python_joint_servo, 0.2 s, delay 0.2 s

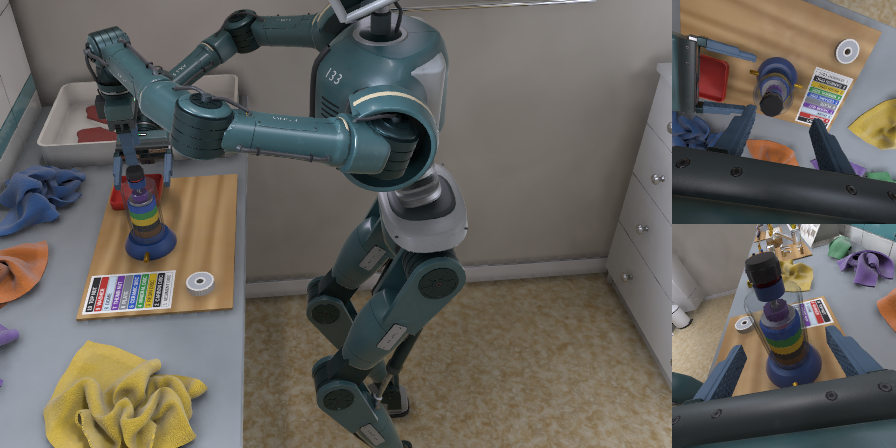R joints 77 38 -97 79 -20 45 -93, 524 -33 134, 0 94 -35, 100 0 0, 92. L joints 108 14 -96 74 107 -94 -117, 511 41 262, -1 0 -100, -7 100 0, 62. Torso joints 398. Base. Camera 212 1245 1003, -6 -78 -62, -100 9 -2
right.servo_j([1.349, 0.668, -1.695, 1.377, -0.346, 0.792, -1.628])
right.gripper.move(0.092)
left.servo_j([1.883, 0.253, -1.672, 1.286, 1.872, -1.640, -2.045])
left.gripper.move(0.062)
torso.move(0.398)
base.move(0.000, 0.000, 0.000)

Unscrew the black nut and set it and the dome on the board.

right.servo_j([1.348, 0.668, -1.695, 1.376, -0.346, 0.792, -1.629])
left.servo_j([1.834, 0.186, -1.652, 1.204, 1.824, -1.637, -2.422])
